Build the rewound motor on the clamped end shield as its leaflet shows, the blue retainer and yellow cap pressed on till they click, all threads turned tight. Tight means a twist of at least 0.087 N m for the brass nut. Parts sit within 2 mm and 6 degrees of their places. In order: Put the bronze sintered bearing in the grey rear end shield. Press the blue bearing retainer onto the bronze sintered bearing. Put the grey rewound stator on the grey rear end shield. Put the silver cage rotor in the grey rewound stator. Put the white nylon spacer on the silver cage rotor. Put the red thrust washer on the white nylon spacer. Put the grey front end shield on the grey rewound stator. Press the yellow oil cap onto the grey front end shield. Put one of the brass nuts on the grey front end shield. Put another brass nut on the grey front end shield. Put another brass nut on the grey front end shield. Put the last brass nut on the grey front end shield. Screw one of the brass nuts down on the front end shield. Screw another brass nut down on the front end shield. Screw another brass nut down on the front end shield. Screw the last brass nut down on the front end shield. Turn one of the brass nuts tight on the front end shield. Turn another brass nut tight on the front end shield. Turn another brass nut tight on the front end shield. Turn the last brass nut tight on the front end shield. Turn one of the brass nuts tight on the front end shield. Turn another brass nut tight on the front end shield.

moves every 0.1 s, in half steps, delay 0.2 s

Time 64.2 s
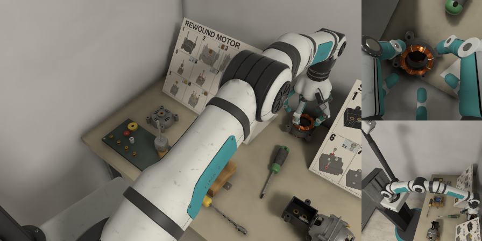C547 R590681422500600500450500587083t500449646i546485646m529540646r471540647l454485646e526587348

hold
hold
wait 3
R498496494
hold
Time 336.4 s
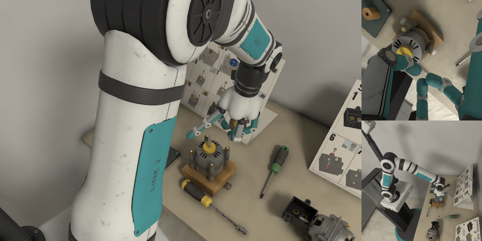C547 R523656385479598498564512424012t500486633i610464632m508511633r492512633l390464632e493534317

R480498514506414498500
R480498511504414499500l497499497
R482498512504414499500l497499497
R481498515503414500500
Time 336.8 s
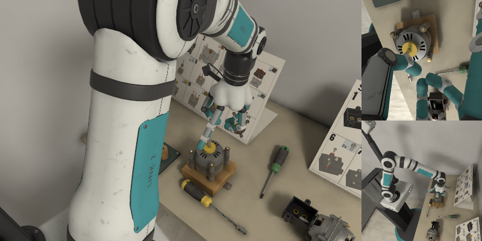C547 R519654389485598492596513477012t500486633i609465632m508511633r492512633l389464631e490534320

R480498514500416503500
R482500512498416504500
R482500512499414506500
R480498514498414507500
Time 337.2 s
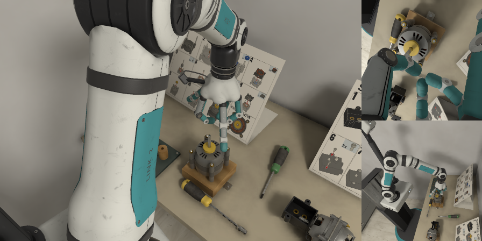C547 R515654392492599485590513542012t500486633i609465632m508511633r492512633l389464631e488535323

R482504512495418507500
R482516512494422508500
R489542509495446507500
R496568501498478501500
